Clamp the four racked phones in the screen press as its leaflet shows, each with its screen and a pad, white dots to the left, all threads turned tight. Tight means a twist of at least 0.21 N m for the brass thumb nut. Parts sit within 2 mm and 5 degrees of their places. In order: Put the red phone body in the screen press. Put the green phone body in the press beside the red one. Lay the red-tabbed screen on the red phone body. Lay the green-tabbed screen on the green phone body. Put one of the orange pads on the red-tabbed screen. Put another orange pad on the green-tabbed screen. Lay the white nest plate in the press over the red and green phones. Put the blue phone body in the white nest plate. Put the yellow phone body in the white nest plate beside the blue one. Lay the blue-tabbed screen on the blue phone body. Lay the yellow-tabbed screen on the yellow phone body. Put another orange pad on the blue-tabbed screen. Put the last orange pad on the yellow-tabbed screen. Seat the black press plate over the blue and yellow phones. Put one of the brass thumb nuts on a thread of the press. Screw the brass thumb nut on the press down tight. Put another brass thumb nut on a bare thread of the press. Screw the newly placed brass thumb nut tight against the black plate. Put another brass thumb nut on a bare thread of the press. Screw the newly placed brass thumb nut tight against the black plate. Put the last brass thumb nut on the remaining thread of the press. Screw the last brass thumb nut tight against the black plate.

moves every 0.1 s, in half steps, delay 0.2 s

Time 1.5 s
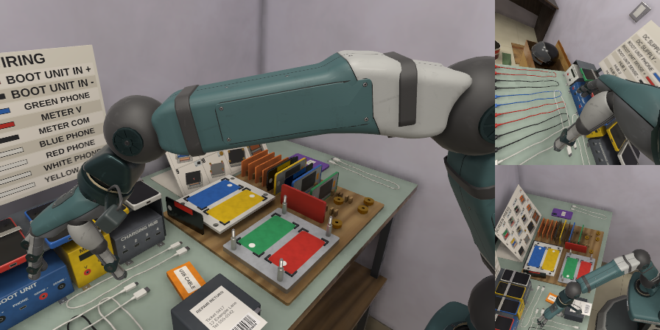C527 R444584335500600500400500506096t515488623i523605624m506606625e562524332

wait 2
Ri501500500
Ri502500500m501500500
Rm502500500
Rm502500500
hold
Ri501500500
hold
Rt504500500i499499500m498499500
Rt516507501i498496501m498485501
Rt516517502i498484503m498484501
Rt512529503i501484503m498487502
Rt508529501i502483502m499484498
Rt506529498i501483500m500484498
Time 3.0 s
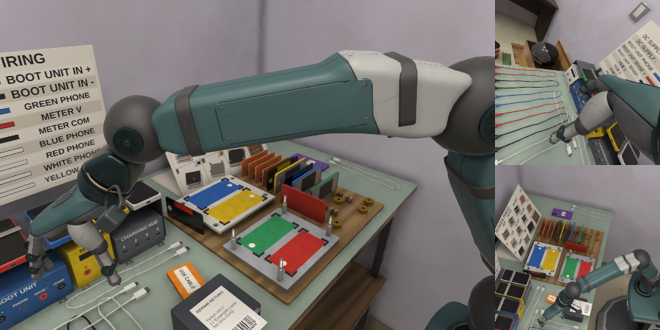C527 R444584335500600500400500506087t528495624i522599626m504594626e562524332

Rt506528495i500484499m501484497
Rt505524494i499484498m501485496
Rt505515495i498484497m501485495
Rt504507497i498485497m501486494
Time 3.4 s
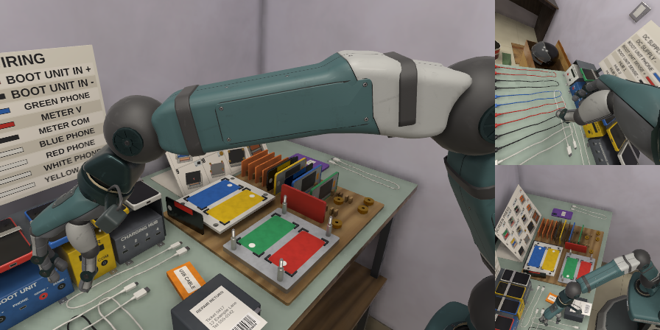C527 R444584335500600500400500506029t537532624i523576627m504576625e562524332

Rt504503498i499487496m501487493
Rt504501499i499488496m500487492
Rt504501499i499489496m500488492
Rt504500499i499492498m500489491
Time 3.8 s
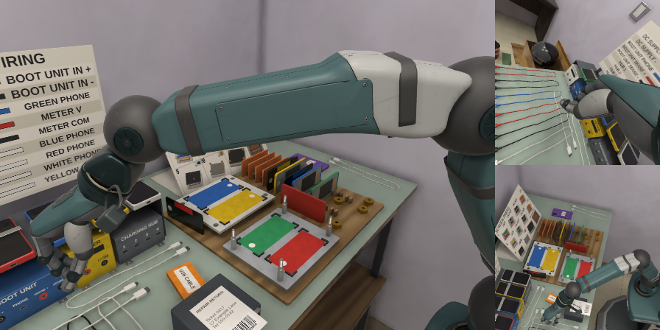C527 R444584335500600500400500506000t543546619i521557623m505557617e562524332

R500498500t504500499m500490491
R500492500t504500499m500490490e500492500
R500482500t504500499m500491490e500482500
R500472500t504501499m500492489e500472500
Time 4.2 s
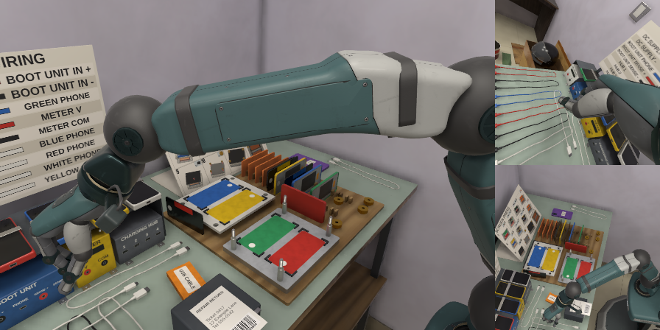C527 R444584335500600500400500506000t548547618i520546620m505542606e562524332

R500466500t504501499m500493489e500464500
R500458500t503501499m501494489e500458500
R500450500m501496491e500456500
R500446500m500499492e502456500
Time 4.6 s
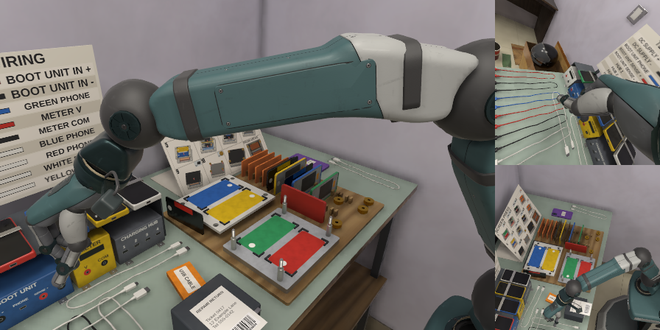C527 R444579335500600500400500506000t553547617i520545620m505531592e562519332

R500448500m500501494e502456500
R500454502m500501495e500456500
R500458502m500502496e500456500
R500458500m500502496e500456500
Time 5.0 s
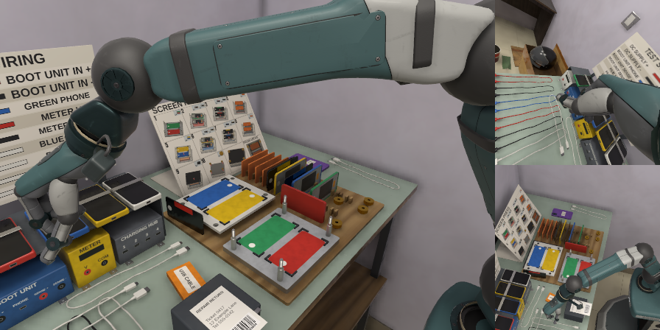C527 R444568335500600500400500506000t555548616i520545620m505528581e562509332

R500456500m500502496e500456500
R500454500m500502496e500456500
R500456500m500502496e500456500
R502456500m500503496e500456500
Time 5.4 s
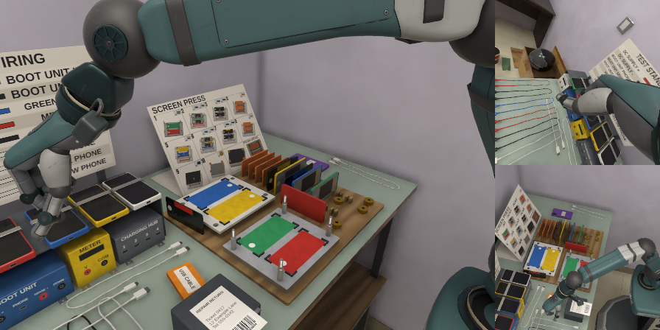C527 R444559335500600500400500506000t555548616i520545620m506531576e562500332

R502458500m500503496e500456500
R500456500m500503497e500456500
R500456500m500503497e500456500
R500454500m500503497e500456500
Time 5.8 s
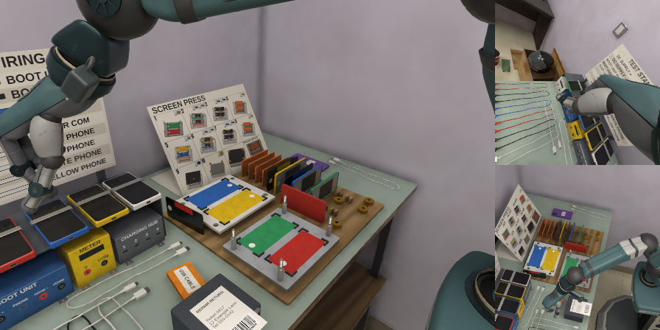C527 R445550335500600500400500506000t555548616i520545620m506534570e562491332

R500458500m500503497e500456500
R500456500m500503497e500456500
R500456500e500456500
R500454500e500456500
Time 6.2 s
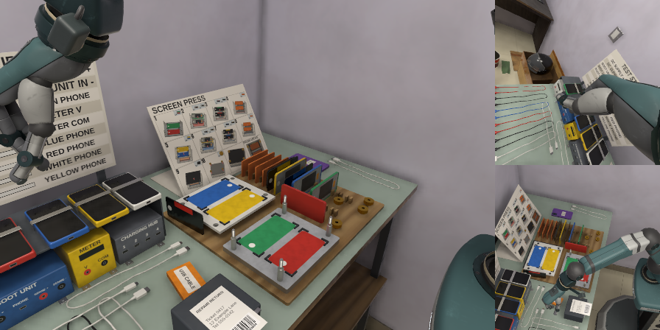C527 R444541335500600500400500506000t555548616i520545620m505538566e562482332

R500456502e500456500
R500458502e500456500
R500456500e500456500
R500456500e500456500
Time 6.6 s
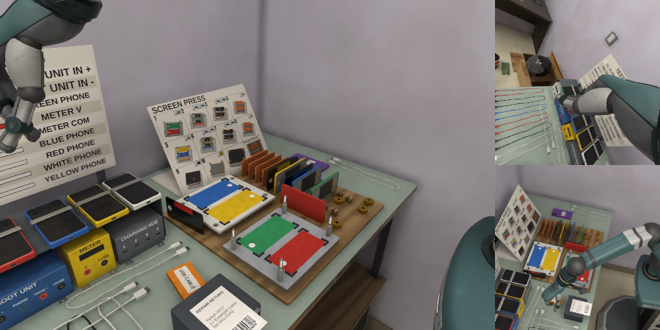C527 R444531335500600500400500506000t555548616i520545620m505540564e562473332

R500456500e500456500
R500458500e500456500
R502458500e500456500
R502460500e500456500
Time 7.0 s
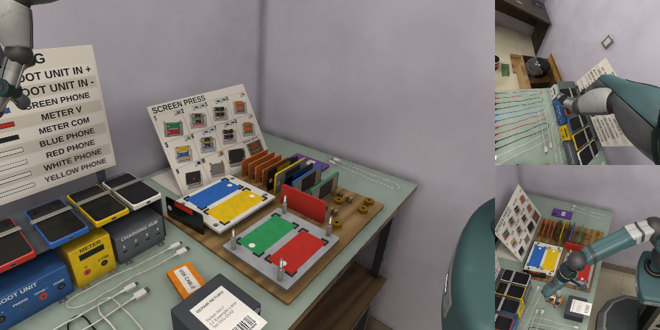C527 R444522335500600500400500506000t555548616i520545620m505540564e562463332

R500464500e500456500
R500474500e498466500
R500484500e500480500
hold
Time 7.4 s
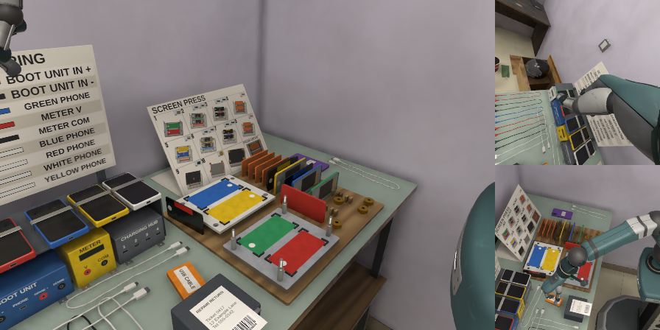C527 R445514335500600500400500506000t555548616i520545620m505540564e562454332

hold
hold
R532518522500504500500
R563540546500510500500
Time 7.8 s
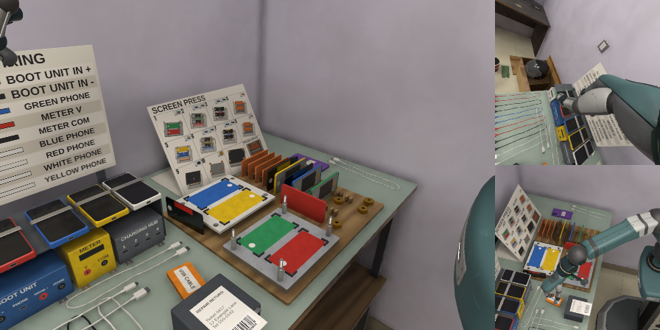C527 R444512335500600500400500506000t555548616i520545620m505540564e562452332

R590554562500514500500
R601560569500516500500
R603564573500518500500
R603566575500518498500
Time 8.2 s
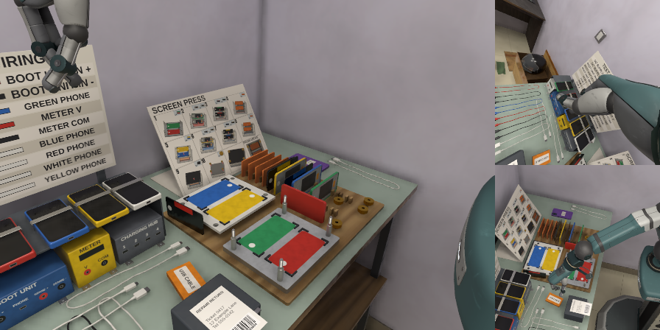C527 R458521344500600500401500513000t555548616i520545620m505540564e570448333

R605566575500520498500
R606566577500522498500
R606566577502524500500
R606566579502524498500
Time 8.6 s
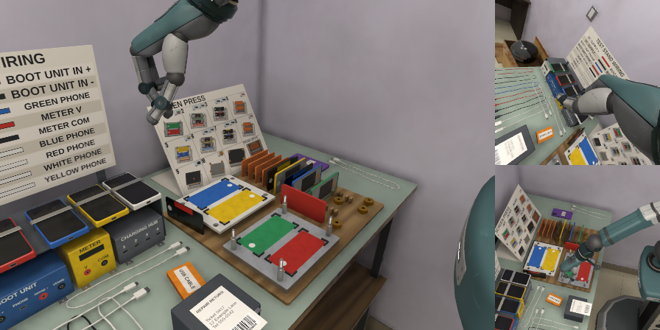C527 R479535358499600499404500527000t555548616i520545620m505540564e584444334

R606566579502526498500
R606566579500528498500
R606566579500530498500
R604564577502532498500
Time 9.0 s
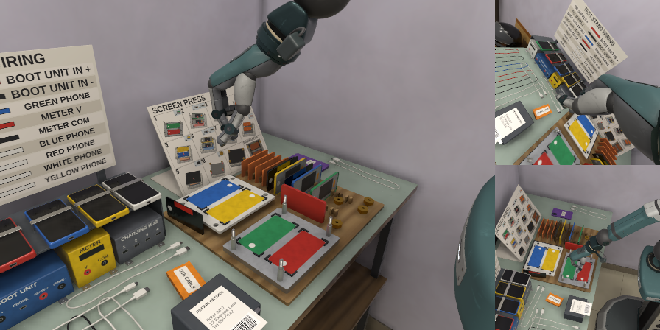C527 R501549373499600500410500544000t555548616i520545620m505540564e591443333

R591554568502528500500
R572542555502522500500
R543524535502514498500
R517508519
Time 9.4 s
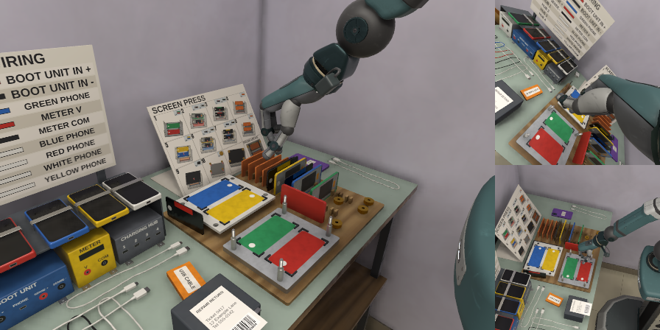C527 R520561386499600500421500561000t555548616i520545620m505540564e592443335

hold
hold
hold
hold
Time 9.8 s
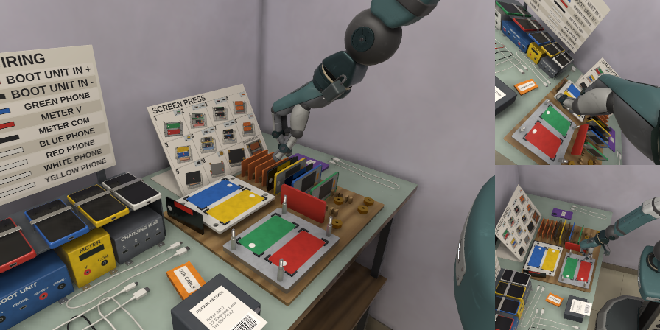C527 R523563389500600500424500564000t555548616i520545620m505540564e591443337

hold
R500500502
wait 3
B499500498
B496500491
B491500480
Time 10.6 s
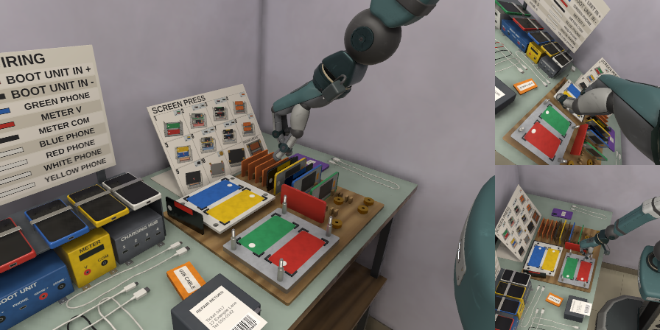C527 R523563390500600500424500564000t555548616i520545620m505540564e591443337

R502498500 B486500469
B482501460
B478501450
B474501442
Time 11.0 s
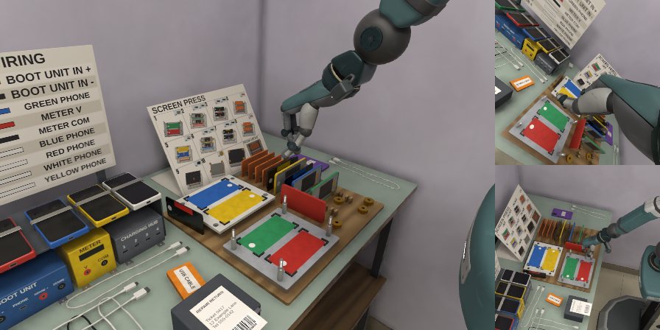C527 R529563392500600500427500568000t555548616i520545620m505540564e595443336

R502500500 B470502435
B467502428
R502500500 B465502424
B464503421
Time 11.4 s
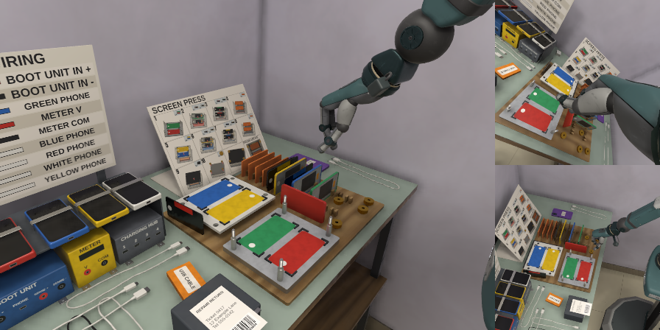C527 R550563398500600500439500579000t555548616i520545620m505540564e605443331

B463503416
B462503416
B462503417
B462503418
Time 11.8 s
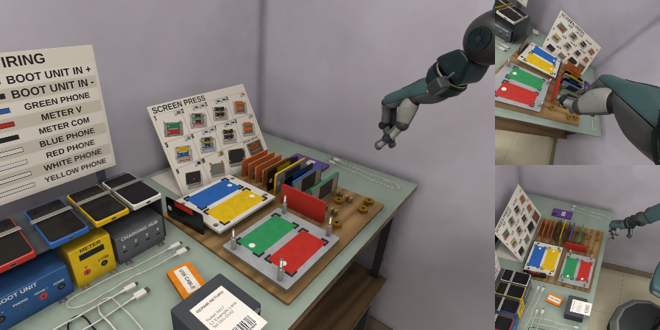C527 R580563399500600500459500591000t555548616i520545620m505540564e619443322

B463503421
B466503426
B469502431
B471502438
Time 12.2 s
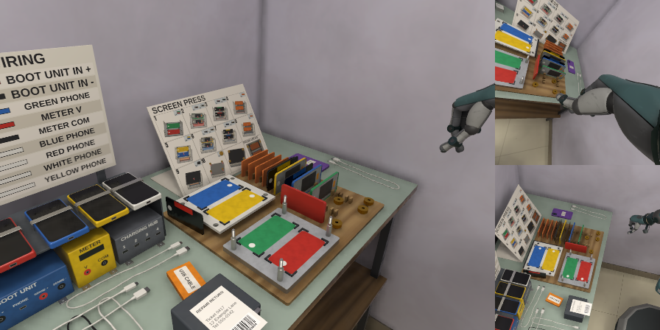C527 R611563394500600500481500598000t555548616i520545620m505540564e630443310

B475502446
B479501454
B483501464
B487501472
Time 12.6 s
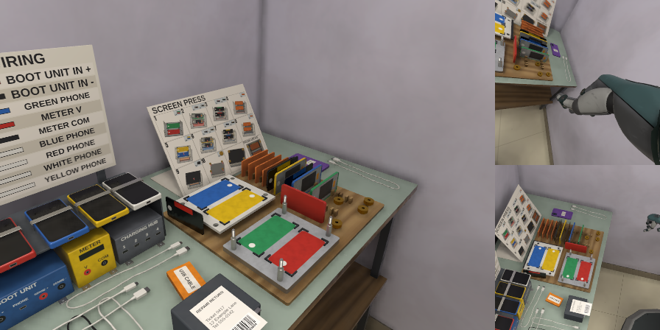C527 R633563384500600500500500600000t555548616i520545620m505540564e637443298

R500500500 B492501482
R498500500 B498501493
R498500502 B507501499
B519501500
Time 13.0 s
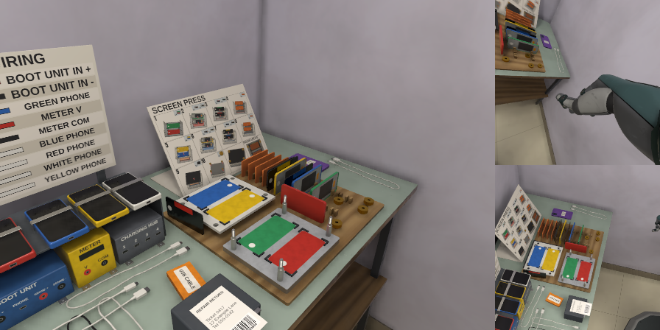C527 R643563378500600500508500600000t555548616i520545620m505540564e639443292

B531500497
B543500495
B552500496
B559500498
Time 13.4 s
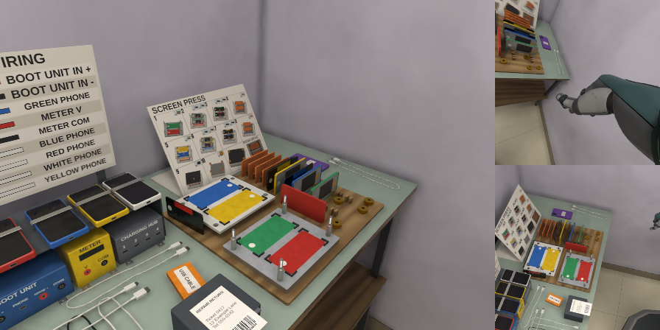C527 R642563385500600500508500600000t555548616i520545620m505540564e639443299

B565500497
B568500498
B568500498
B565500499
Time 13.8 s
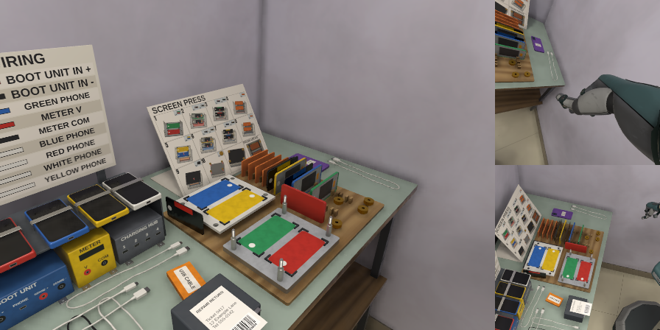C527 R644563409500600500508500600000t555548616i520545620m505540564e640443323

B561500499
B554500499
B545500499
B534500499
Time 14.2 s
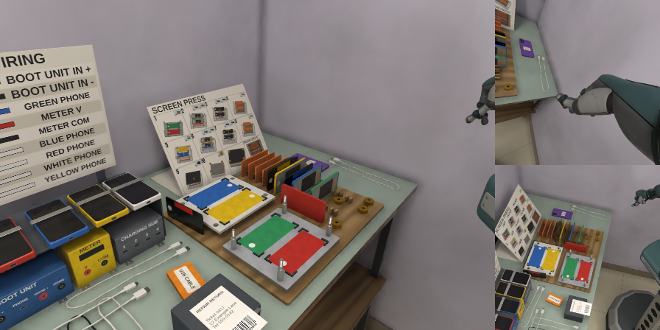C527 R645563436500600500508500600000t555548616i520545620m505540564e641443350

B522500499
hold
B502500500
B501500502
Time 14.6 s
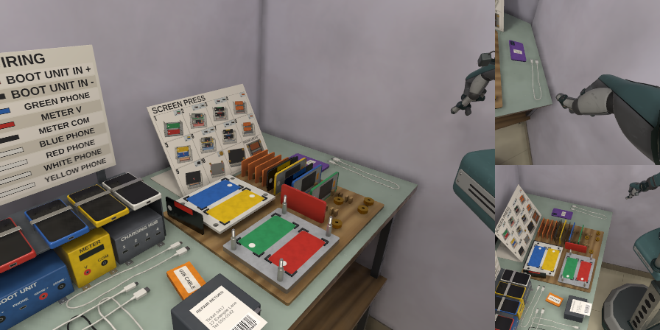C527 R646563451500600500509500600000t555548616i520545620m505540564e642443365

B502500502
B503500502
B505500501
B506500501
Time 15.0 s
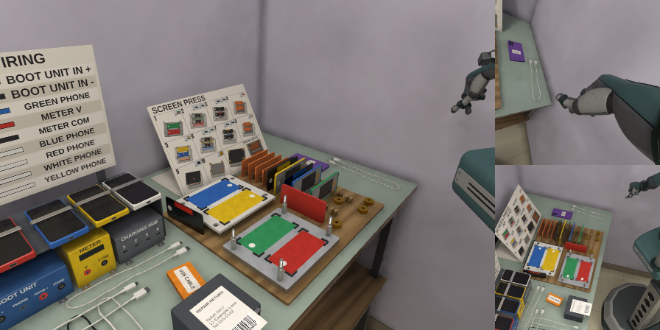C527 R646563452500600500509500600000t555548616i520545620m505540564e642443366

B506500500
B507500500
B508500500
B509500500
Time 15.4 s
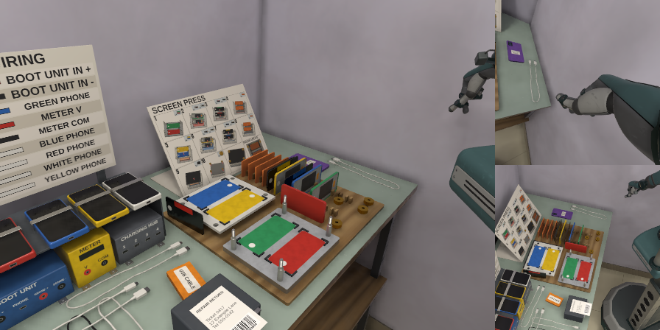C527 R646563454500600500509500600000t555548616i520545620m505540564e642443368

B510500500
B511500500
B511500499
B511500499
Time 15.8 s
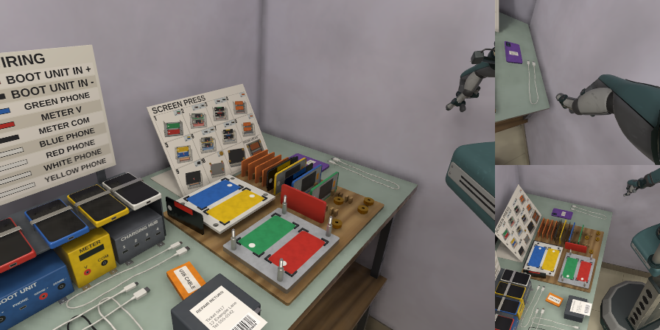C527 R646563458500600500508500600000t555548616i520545620m505540564e642443372

B511500499
B511500500
B511500500
B511500500
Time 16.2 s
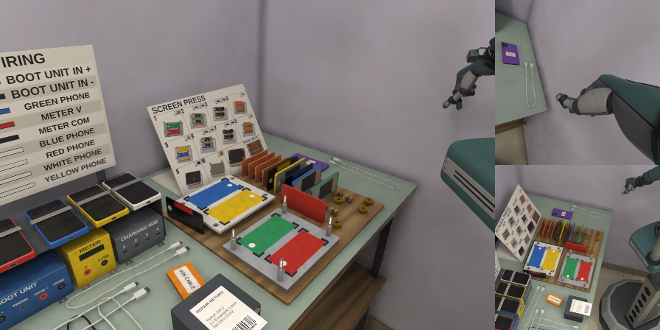C527 R646563462500600500509500600000t555548616i520545620m505540564e643443376

B511500500
B510500500
B510500500
B510500500
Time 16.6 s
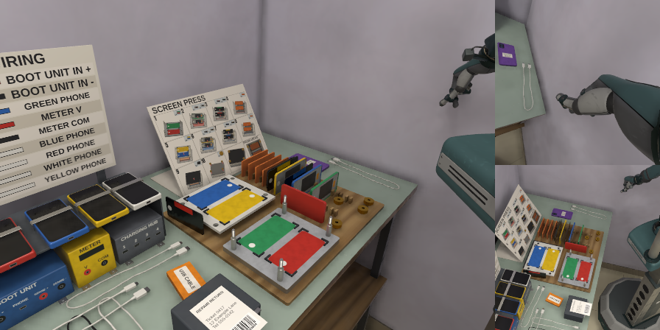C527 R647563467500600500509500600000t555548616i520545620m505540564e643443381

B509500500
B508500500
B508500500
B507500501
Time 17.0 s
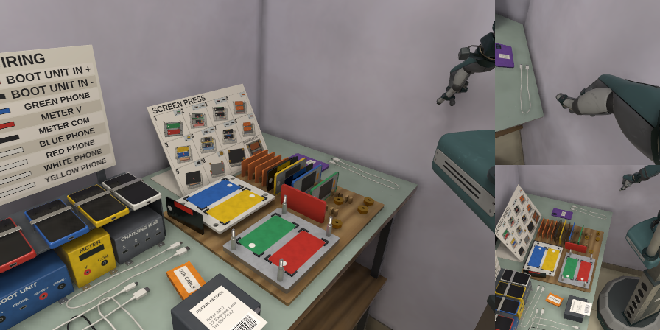C527 R647563471500600500509500600000t555548616i520545620m505540564e643443385

B506500501
B505500500
B504500500
hold
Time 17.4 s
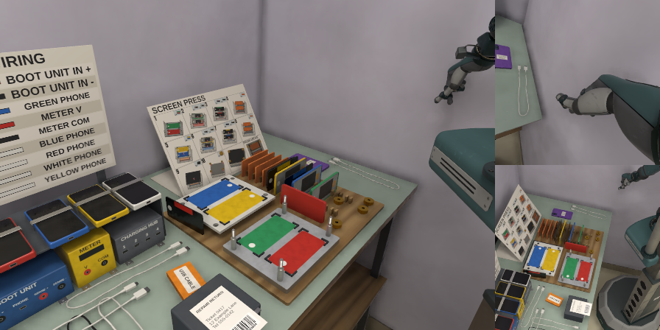C527 R647563474500600500508500600000t555548616i520545620m505540564e643443388

B501500500
hold
B501500500
B502500501
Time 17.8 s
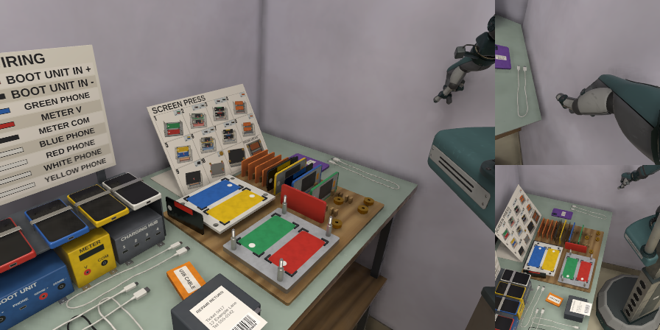C527 R647563475500600500509500600000t555548616i520545620m505540564e643443389

B503500501
B504500500
B504500500
B504500500
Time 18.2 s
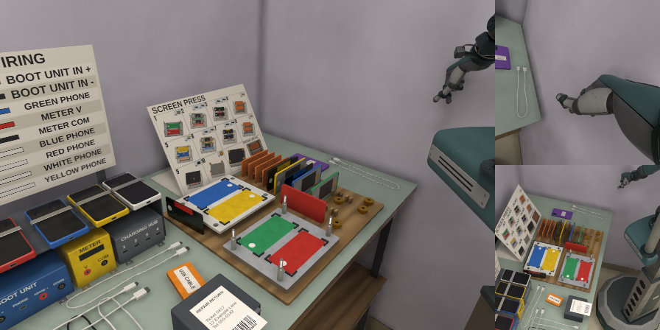C527 R647563476500600500508500600000t555548616i520545620m505540564e643443390

B505500500
B505500500
B505500500
B505500500
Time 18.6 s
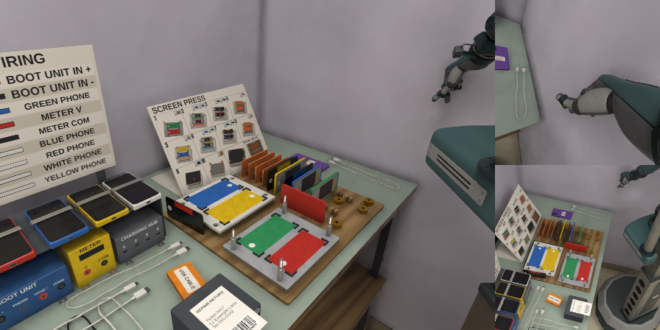C527 R647563477500600500508500600000t555548616i520545620m505540564e643443391

B504500500
B503500499
B502500500
hold
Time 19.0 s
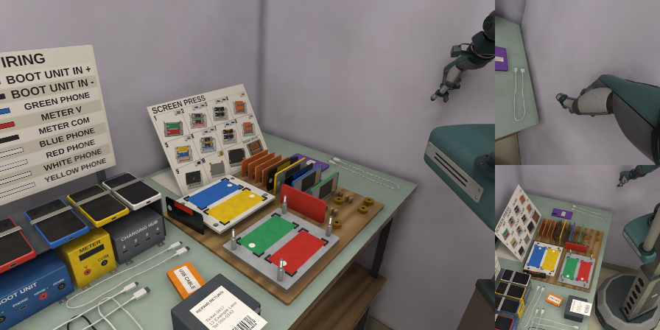C527 R647563480500600500508500600000t555548616i520545620m505540564e643443393

hold
hold
hold
hold
hold
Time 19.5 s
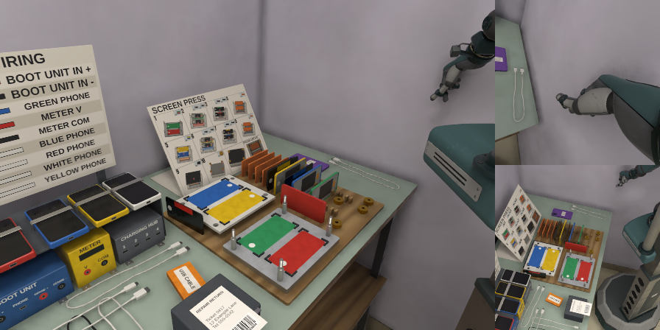C527 R647563480500600500508500600000t555548616i520545620m505540564e643443394

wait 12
B500500501
B501500507
B501500518
B502500531
R498500500 B503500544
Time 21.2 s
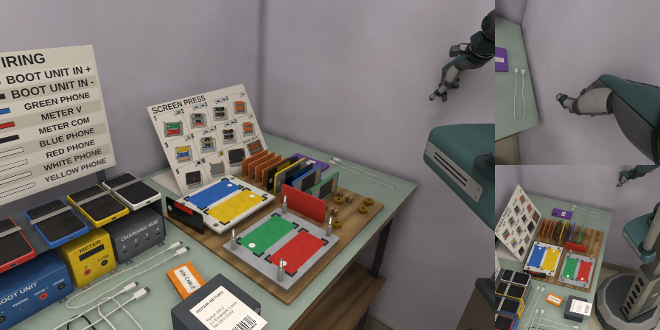C527 R646563480500600500507500600000t555548616i520545620m505540564e643443394

B504500554
B504500563
R500500500500500500500 B505500571
R498500498 B506500577
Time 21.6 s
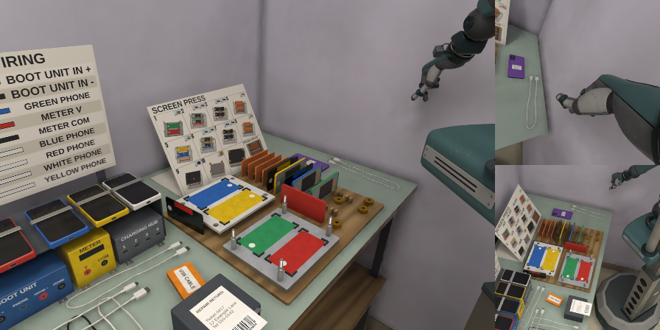C527 R631563481500600500494500600000t555548616i520545620m505540564e640443395

B506500580
B506500581
B506500580
B505500578
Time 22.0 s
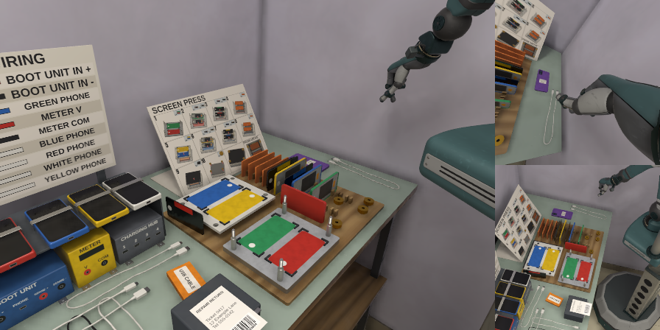C527 R605563478500600500472500596000t555548616i520545620m505540564e634443397

B505500574
B505500567
B504500558
R500500502 B503500548
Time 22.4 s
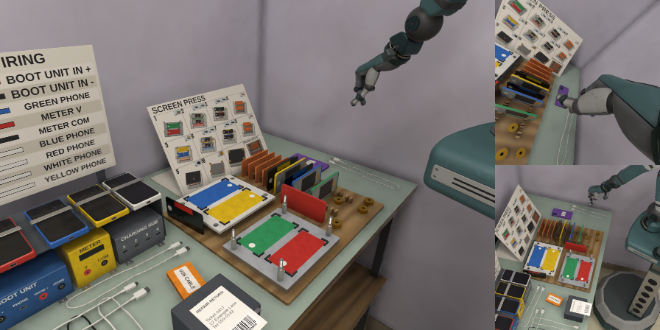C527 R582563470500600500452500588000t555548616i520545620m505540564e628443396

B503500536
B502500524
R500500502 B501500511
hold
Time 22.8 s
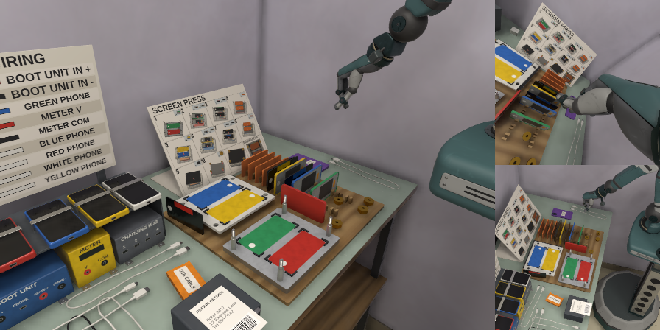C527 R569563463500600500441500581000t555548616i520545620m505540564e624443396

R502498500
hold
hold
hold
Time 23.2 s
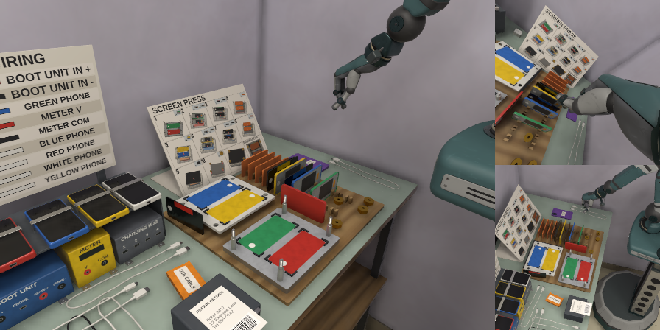C527 R569563462500600500440500580000t555548616i520545620m505540564e623443395

R500502500
R500514500e500514500
R500526500e500528500
R500532500e502534498
R500522500e502524498
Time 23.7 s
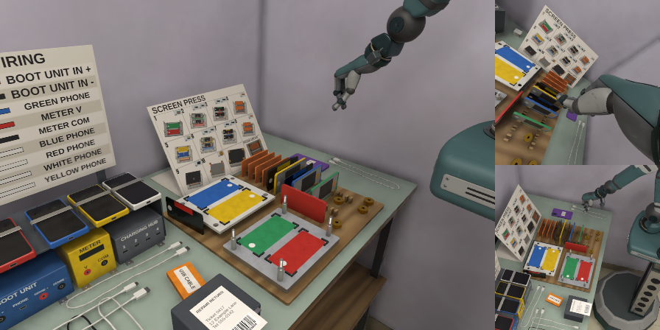C527 R569564462500600500440500580000t555548616i520545620m505540564e623444396

hold
hold
hold
hold
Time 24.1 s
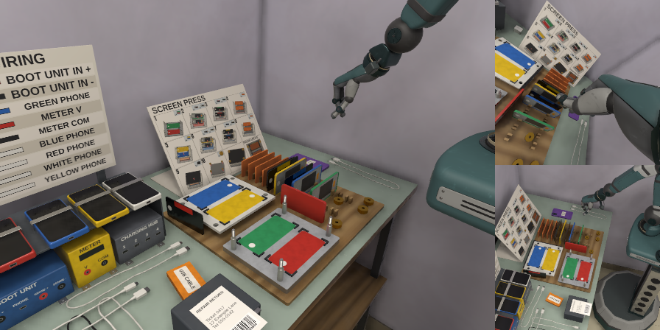C527 R569569462500600500440500580000t555548616i520545620m505540564e623449395

R478526477498494502500
R455554455496488504500
R434576438496482504500
R425584429494480506500
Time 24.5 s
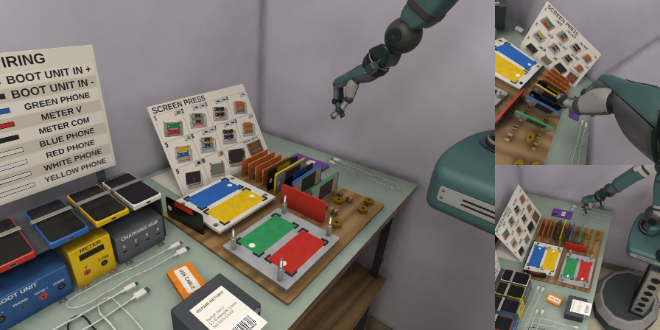C527 R567570461500600500439500579000t555548616i520545620m505540564e622449396

R423588423494480506500
R423586423494480506500
R431574433494482506500
R446558446496488504500
